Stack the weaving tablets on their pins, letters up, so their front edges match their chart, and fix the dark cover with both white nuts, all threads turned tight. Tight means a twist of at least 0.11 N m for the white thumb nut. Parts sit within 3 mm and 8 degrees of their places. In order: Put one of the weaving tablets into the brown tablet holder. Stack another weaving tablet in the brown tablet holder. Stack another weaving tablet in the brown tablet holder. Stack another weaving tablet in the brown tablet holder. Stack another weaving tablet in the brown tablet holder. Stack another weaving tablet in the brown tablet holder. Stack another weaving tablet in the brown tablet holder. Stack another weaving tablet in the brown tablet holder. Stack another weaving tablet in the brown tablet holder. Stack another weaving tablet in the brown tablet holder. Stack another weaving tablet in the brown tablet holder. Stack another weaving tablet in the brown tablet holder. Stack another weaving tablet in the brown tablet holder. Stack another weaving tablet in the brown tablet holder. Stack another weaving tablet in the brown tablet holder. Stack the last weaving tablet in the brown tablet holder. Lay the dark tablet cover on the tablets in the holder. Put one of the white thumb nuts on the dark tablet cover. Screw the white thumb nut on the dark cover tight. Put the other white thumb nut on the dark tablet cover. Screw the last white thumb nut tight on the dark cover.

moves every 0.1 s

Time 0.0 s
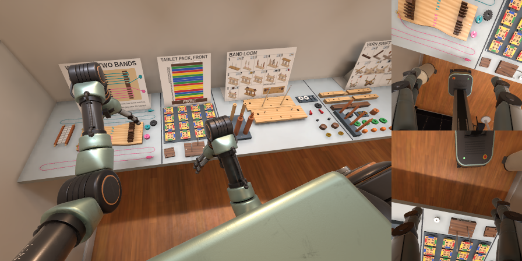C553 R520662327500600500407500463126t500425646i512574647m488574647e545630256 L427630349500600500593500537126t500575645i512426647m488426647e444596275

R500499499 L500499499
B501498496
B502494487
L501499499 B504488474
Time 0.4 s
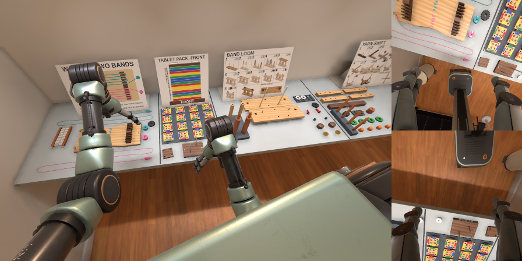C553 R520662327501600500407500463126t500425646i512574647m488574647e545630257 L427630350500600500593500537126t500575645i512426647m488426647e444596275

B506481460
B508475447
B509470436
B510467430
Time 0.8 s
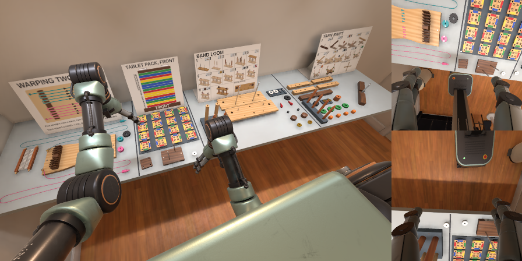C553 R520662327500600500407500463126t500425646i512574647m488574647e543630256 L427630349500600500593500537126t500575645i512426647m488426647e442596273

B511464423
B511463420
B510462418
B510462420
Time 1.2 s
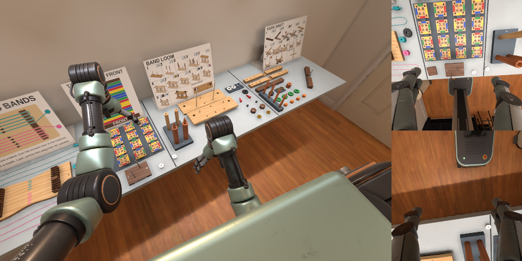C553 R520662327500600499407500463126t500425646i512574647m488574647e543630256 L427630349500600500593500537126t500575645i512426647m488426647e441596272

B510464425
B510468432
B508473441
B507479452
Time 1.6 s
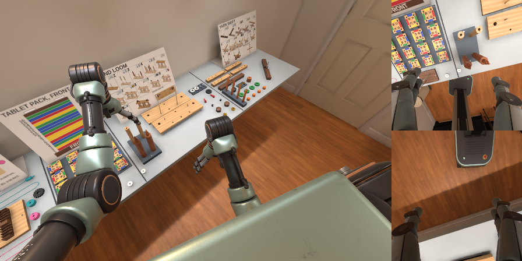C553 R520662326500600499407500463126t500425646i512574647m488574647e542630255 L427630349500600499593501537126t500575645i512426647m488426647e441596272

B505484463
B504490478
B501496491
hold
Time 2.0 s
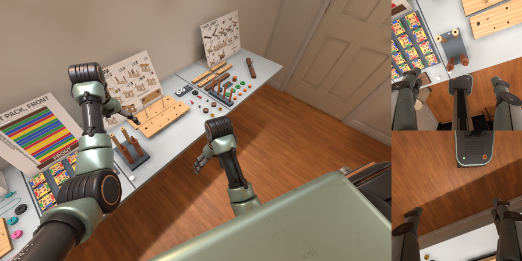C553 R519662327500600499407500463126t500425646i512574647m488574647e544630256 L427630349500600500593500537126t500575645i512426647m488426647e443596275

hold
hold
hold
hold
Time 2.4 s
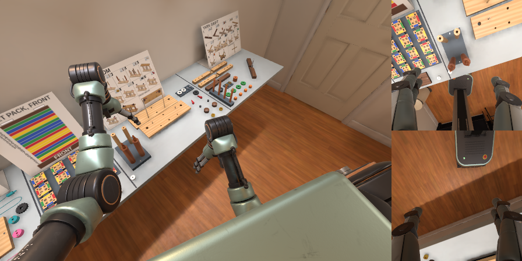C553 R520662327500600500407500463126t500425646i512574647m488574647e545630257 L427630349500600500593500537126t500575645i512426647m488426647e444596276

L501499499
L498501498
L494504495500502500500
L488509492501504499500
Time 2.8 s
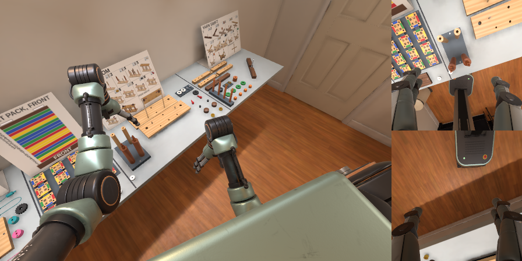C553 R520662327500600500407500463126t500425646i512574647m488574647e545630256 L426631349500600500593500536126t500575645i512426647m488426647e443597275

L483514488501506499500
L478518485502508499500
L473522481502510499500
L469525476502512499500
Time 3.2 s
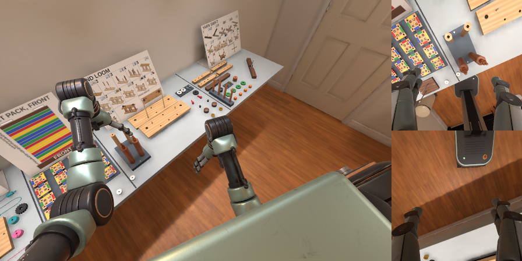C553 R520662327500600500407500463126t500425646i512574647m488574647e545630256 L416639343502600502597498524126t500575645i512426647m488426647e438603270

L465528471502515500500
L462529465503517501500
L460528461503519502500
L460528455503522503500
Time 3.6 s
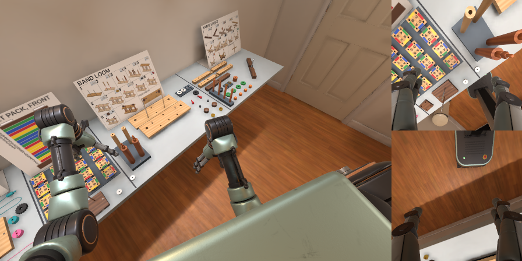C553 R520662327500600500407500463126t500425646i512574647m488574647e545630256 L400651329501600505600499499126t500575645i512426647m488426647e429613257

L461525451503525505500
L463522448502528506500
L466517447501531507500
L471513446500533507500
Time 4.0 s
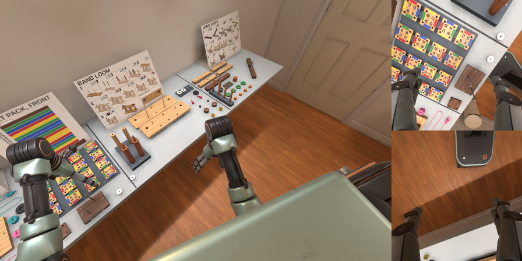C553 R520662327500600500407500463126t500425646i512574647m488574647e545630257 L385660309496600509591508460126t500575645i512426647m488426647e419622235

L476508445499536508500
L482504447499538508500
L490500451498539507500
L497497452496541507500
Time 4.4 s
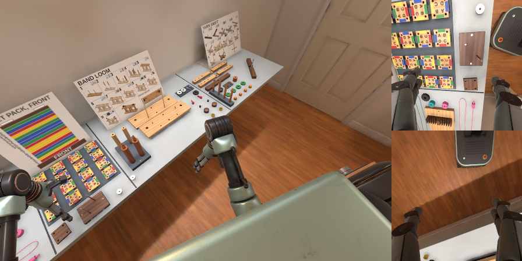C553 R520662327500600500407500463126t500425646i512574647m488574647e545630257 L378662288490599511556515419126t500575645i512426647m488426647e408622210

L503495455495542506500
L509494459494541504500
L514493462494542503500
L519493465494540501500
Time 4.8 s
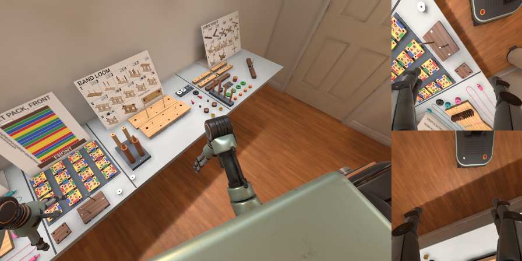C553 R520662328500600500407500463126t500425646i512574647m488574647e545630257 L382660272490599510501510400126t500575645i512426647m488426647e400613190

L522493468494538500500
L524493470494536499500
L524493473494533498500
L524494476494529497500
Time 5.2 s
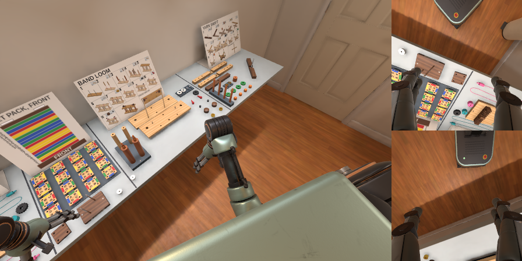C553 R520662328500600500407500463126t500425646i512574647m488574647e545630257 L391657260495600505454502411126t500575645i512426647m488426647e393602178

L522495479495524497500
L519496482496521497500
L515496486497516498500
L511497490498510498500
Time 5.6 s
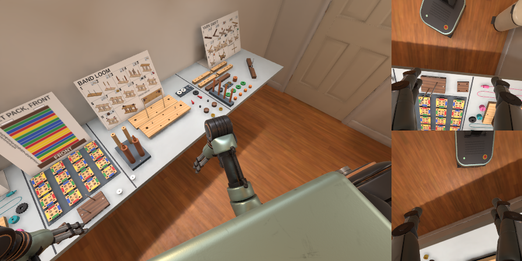C553 R520662328500600500407500463126t500425646i512574647m488574647e545630257 L398656253499600501431500427126t500575645i512426647m488426647e390596174

L506498494499506499500
L503499497
hold
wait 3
L501498499
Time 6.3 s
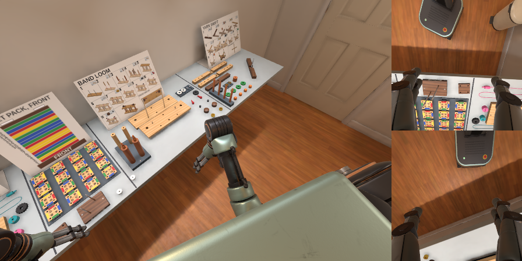C553 R520662328500600500407500463126t500425646i512574647m488574647e545630257 L399656252500600500429500430126t500575645i512426647m488426647e389594174

hold
L502498499
hold
hold
L501499499
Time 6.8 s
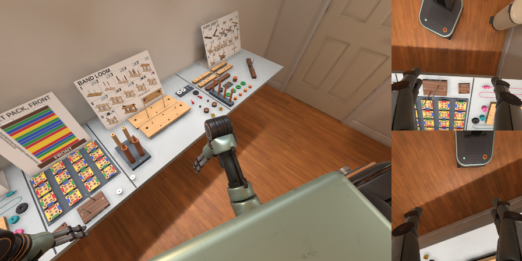C553 R520662328500600500407500463126t500425646i512574647m488574647e545630257 L399655252500600500429500430126t500575645i512426647m488426647e388594174

B504500500
B515498500
B529497500
B543495501
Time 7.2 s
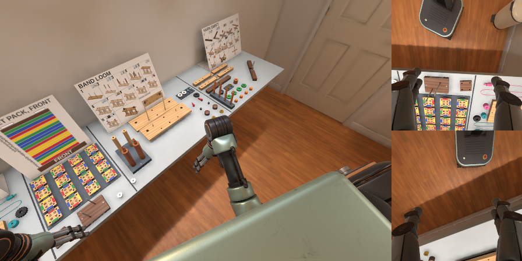C552 R520661329500600500407500463126t500425646i512574647m488574647e545630258 L399655253500600501429500430126t500575645i512426647m488426647e388594175

B554494501
B561492501
B563492501
B557493501
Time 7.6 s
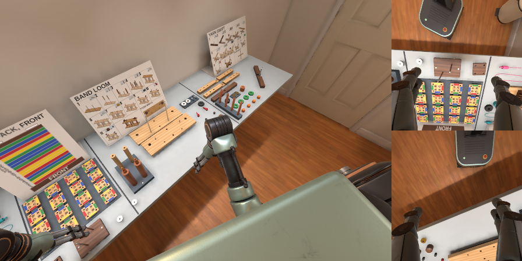C553 R520662327500600499407500463126t500425646i512574647m488574647e547630253 L399656252500600500429500430126t500575645i512426647m488426647e389593169

B552494500
B539495500
B526497500
hold
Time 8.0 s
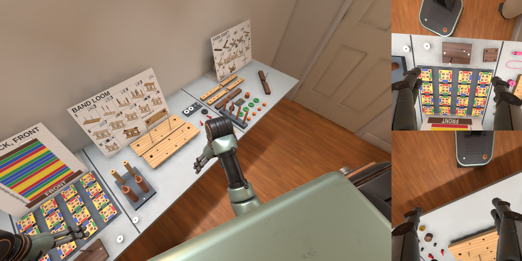C553 R520662326500600499407500463126t500425646i512574647m488574647e546630254 L400656251500600500429500430126t500575645i512426647m488426647e389593170

hold
hold
hold
hold
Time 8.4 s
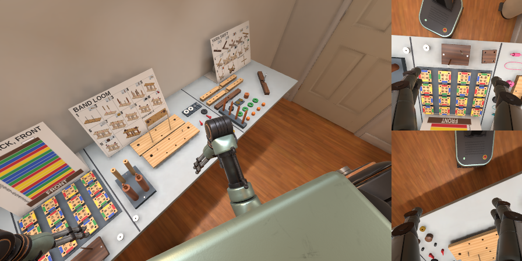C553 R520661328500600500407500463126t500425646i512574647m488574647e545630258 L399655253500600500429500430126t500575645i512426647m488426647e387593175

hold
hold
hold
hold
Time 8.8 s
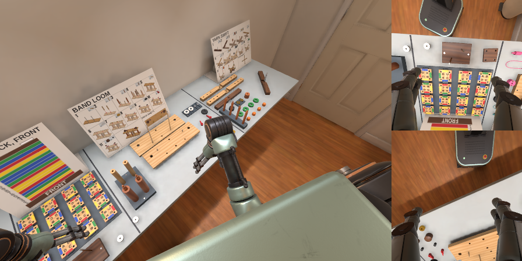C553 R520662327500600500407500463126t500425646i512574647m488574647e545630257 L399656252500600500429500430126t500575645i512426647m488426647e388594173

hold
hold
L494509502t500492500i500509500m500509500
L486521505t500488500i500512500m500512500
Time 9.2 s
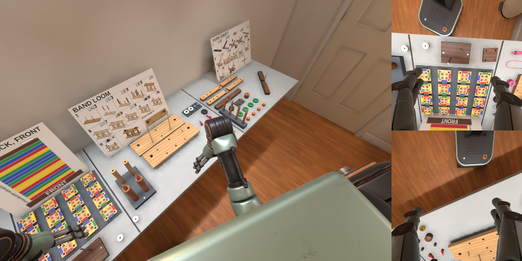C553 R520662328500600500407500463126t500425646i512574647m488574647e545630257 L397658253500600500429500430123t500571646i512431647m488431647e389595174

L478533506t500489500i500511500m500511500
L473539506t500491500i500511500m500511500
L471543506500501500500t500493500i500511500m500511500
L473541506t500494500i500511500m500511500
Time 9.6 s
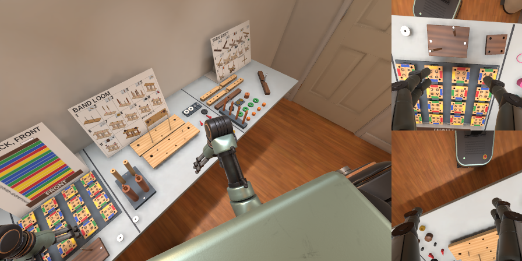C553 R520662328500600500407500463126t500425646i512574647m488574647e545630257 L386674256501600500428500430096t500559646i512445647m488445647e398606177

L478534506t500494500i500511500m500511500
L486522504t500494500i500511500m500511500
L493511502t500493500i500510500m500510500
Lt500492500i500504500m500504500
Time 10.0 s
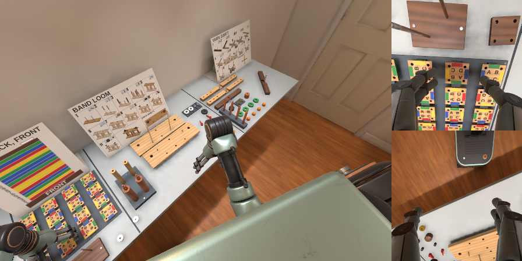C553 R520662328500600500407500463126t500425646i512574647m488574647e545630257 L381683257501600500428500430077t500551646i512457647m488457647e402612181

Lt500491500i500504500m500504500
Lt500491500
Lt500497499i500506499m500506499
Lt500501500i500501500m500501500
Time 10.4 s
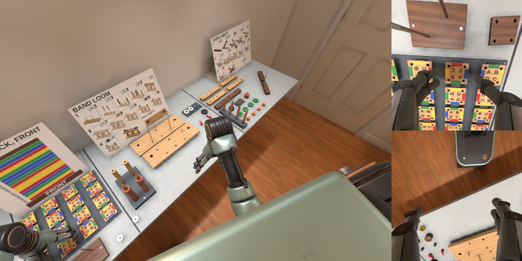C553 R520662328500600500407500463126t500425646i512574647m488574647e545630257 L381683257500600500428500430065t500543646i512461646m488461646e402612182

Lt500498500i500502500m500502500
Lt500497500i500498500m500498500
Li500499500m500499500
hold
hold
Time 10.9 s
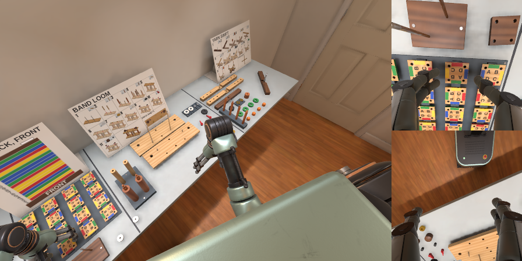C553 R520662328500600500407500463126t500425646i512574647m488574647e545630257 L381683257500600500428500430064t500541646i512460647m488460647e402612182

L500504500
L499510501
L499514501
L500514501
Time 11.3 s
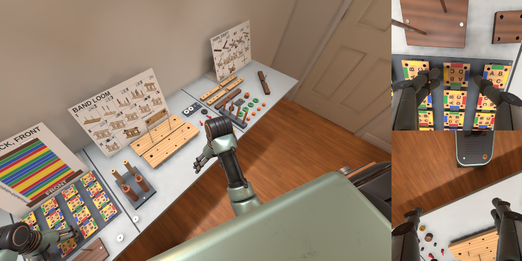C553 R520662328500600500407500463126t500425646i512574647m488574647e545630257 L380687258500600500428500430064t500541646i512460647m488460647e404614183

L501512500
L501510500
L501505499
hold
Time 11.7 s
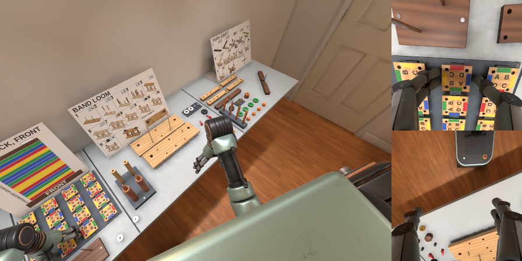C553 R520662328500600500407500463126t500425646i512574647m488574647e545630257 L380691258500600500428500430064t500541646i512460647m488460647e407616185

hold
L501499500t500496500i500504500m500504500
Lt500490500i500505500m500505500
Lt500495500i500505500m500505500
Lt500495500i500505500m500505500
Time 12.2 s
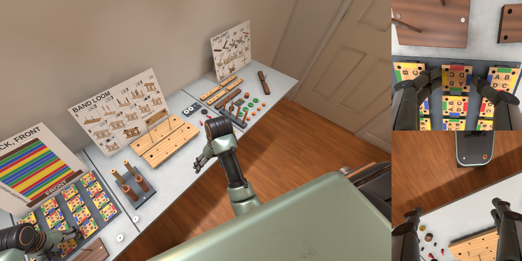C553 R520662328500600500407500463126t500425646i512574647m488574647e545630257 L380691258500600500428500430053t500535646i512464647m488464647e407616185

Lt500496500i500505500m500505500
Lt500499500i500501500m500501500
Lt500496499i500502500m500502500
Lt500495498
Lt500494499i500504499m500504499
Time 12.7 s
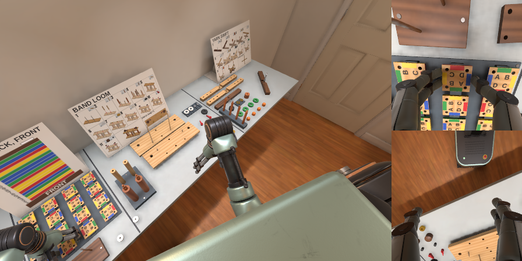C553 R520662328500600500407500463126t500425646i512574647m488574647e545630257 L380691258500600500428500430051t500534645i512466647m488466647e407616185

hold
hold
L501489499
L502477499
